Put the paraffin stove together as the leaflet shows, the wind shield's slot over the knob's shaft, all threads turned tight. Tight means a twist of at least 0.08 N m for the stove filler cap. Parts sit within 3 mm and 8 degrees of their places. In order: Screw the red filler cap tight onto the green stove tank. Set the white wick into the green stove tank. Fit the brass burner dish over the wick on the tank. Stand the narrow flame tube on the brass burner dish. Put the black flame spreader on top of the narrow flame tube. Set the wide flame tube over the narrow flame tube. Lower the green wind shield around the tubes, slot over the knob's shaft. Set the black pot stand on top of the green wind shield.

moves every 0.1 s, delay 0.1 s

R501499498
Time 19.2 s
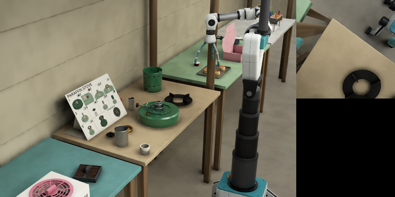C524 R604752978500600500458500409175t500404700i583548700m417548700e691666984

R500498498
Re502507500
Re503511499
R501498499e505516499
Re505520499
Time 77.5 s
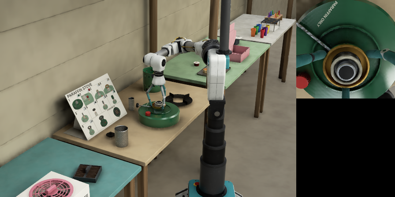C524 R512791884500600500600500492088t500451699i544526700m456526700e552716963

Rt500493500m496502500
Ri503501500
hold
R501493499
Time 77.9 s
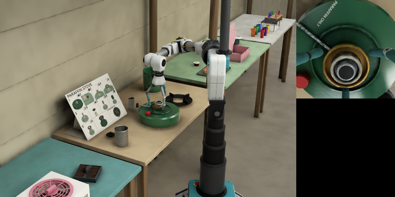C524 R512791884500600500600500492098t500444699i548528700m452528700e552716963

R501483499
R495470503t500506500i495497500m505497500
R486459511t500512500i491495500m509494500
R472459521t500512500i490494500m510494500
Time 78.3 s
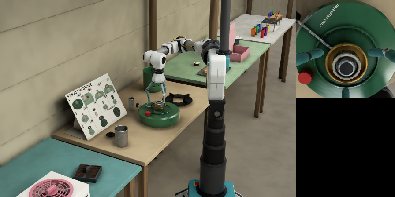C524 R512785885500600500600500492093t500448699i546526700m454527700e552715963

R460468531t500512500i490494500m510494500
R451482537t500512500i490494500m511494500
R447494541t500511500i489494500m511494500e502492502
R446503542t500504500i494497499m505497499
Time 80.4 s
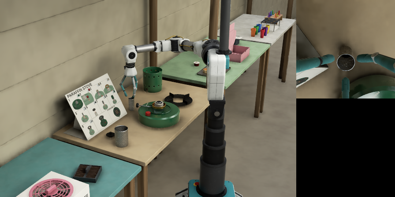C524 R467791920500600500600500492049t500469700i527516700m473515699e546714961

R501531499t500506500i496497500m504498500
R501524499
R501513499t500506500i496498500m504498500
Rt500506500i496498500m504498500
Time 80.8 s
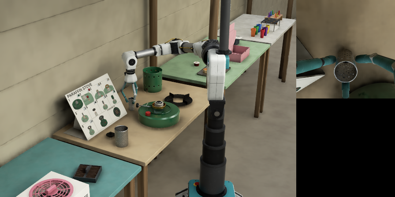C524 R467801920500600500600500492041t500474700i524513699m477514699e546718960

Rt500506500i496498500m504497500
Rt500502499i498499499m502498499
Rt500506498i492495498m507495498
Rt500510497i487492496m513493496
R501493499t500512496i485491495m515492495
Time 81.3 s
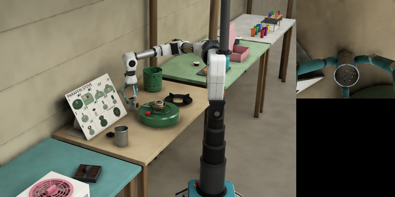C524 R467803920500600500600500492036t500477700i522513699m478513699e546719960

R501482499i486492495
R504467496t500510497
R509453492
R517445486
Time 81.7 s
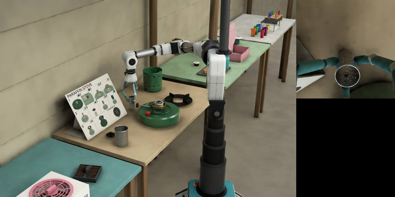C524 R467799920500600500600500492034t500479699i521512699m479513699e546717960

R525443480
R533446473e509480508
R540452469
R544458465
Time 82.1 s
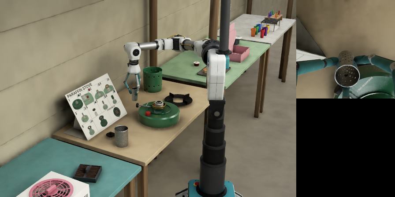C524 R474781915499600500600501492034t500479699i521512699m479513699e549711963

R547464463
R549469461
R551474459
R551481459
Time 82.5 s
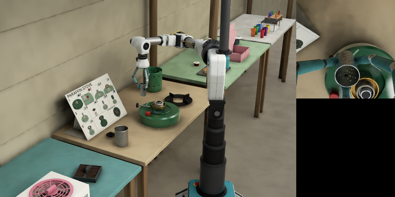C524 R489768903499600500600501492034t500479699i521512699m479513699e551707965

R551488460i485493495
R545497464
R537505470
R526511479
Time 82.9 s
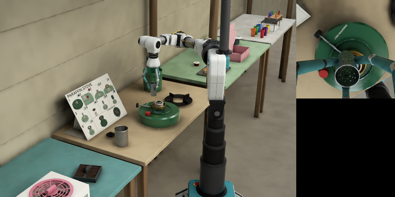C524 R505763890499600500600501492034t500479699i521513699m479513699e550706964

R515515488
R508513494
hold
R502503498
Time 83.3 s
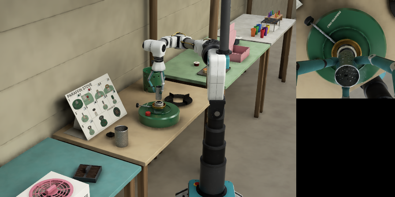C524 R512768884500600500600500492034t500479699i521513699m479512699e549709963

hold
hold
hold
R500503499500500499500
R499507500t500509498m515493496
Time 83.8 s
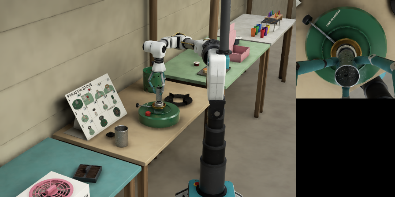C524 R512769884500600500600500492034t500479699i521513699m479512699e549709963

R499509500500500498500
R500508500
R501507499
R501507498t500507499i489494497m512495497
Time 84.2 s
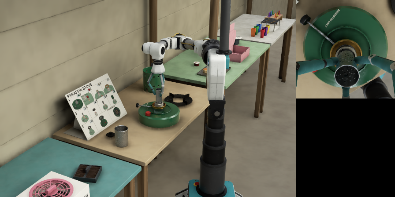C524 R512772885502600500600498492034t500479699i521513699m479513699e549710963

R501507498t500502499i496498499m504498499
R501506498t500499500i501500500m499500500
R501504499t500499500i501501500m499501500
Rt500498500i501501500m498501500
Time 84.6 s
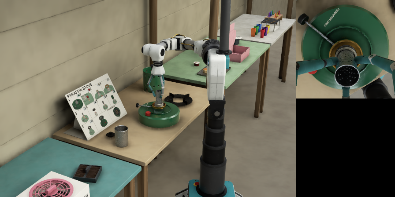C524 R512774884502600500600498492036t500478699i522513699m478513700e549711963

Rt500498500i502501500m498501500
Rt500493500i505503500m495502500
Rt500493500i504502500m496502500
hold
